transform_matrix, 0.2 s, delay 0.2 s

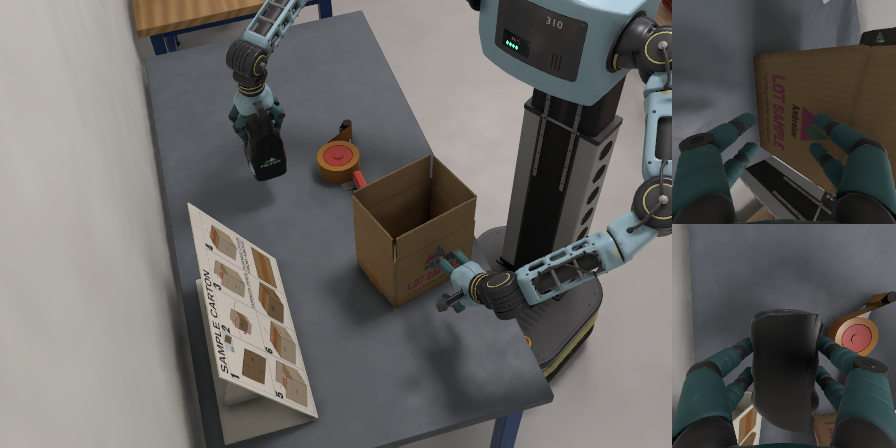R 490 -479 999, -6 -13 -99, -92 38 0, 59, tips 18 -36 132, 19 40 132, -19 39 132, -19 -39 131. L 481 85 908, -20 -74 -64, -17 -62 76, 60, tips 18 38 131, 19 -38 131, -19 -38 131, -19 37 131. Base. Camera 1220 618 2192, -41 -49 -77, -70 71 -7
right matrix: -0.378 -0.924 -0.056 0.490 -0.915 0.382 -0.129 -0.479 0.141 0.002 -0.990 0.999; gripper: 0.059; thumb: 0.018 -0.036 0.132; index: 0.019 0.040 0.132; middle: -0.019 0.039 0.132; ring: -0.019 -0.039 0.131
left matrix: 0.966 -0.166 -0.199 0.481 -0.260 -0.623 -0.738 0.085 -0.001 0.764 -0.645 0.908; gripper: 0.060; thumb: 0.018 0.038 0.131; index: 0.019 -0.038 0.131; middle: -0.019 -0.038 0.131; ring: -0.019 0.037 0.131
base: 0.000 0.000 0.000

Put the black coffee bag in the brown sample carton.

right matrix: -0.370 -0.927 -0.057 0.487 -0.918 0.374 -0.129 -0.446 0.141 0.004 -0.990 1.030; gripper: 0.044; thumb: 0.018 -0.031 0.131; index: 0.019 0.033 0.131; middle: -0.019 0.034 0.131; ring: -0.019 -0.033 0.131
left matrix: 0.966 -0.166 -0.200 0.481 -0.260 -0.622 -0.739 0.085 -0.001 0.765 -0.644 0.907; ring: -0.019 0.038 0.131
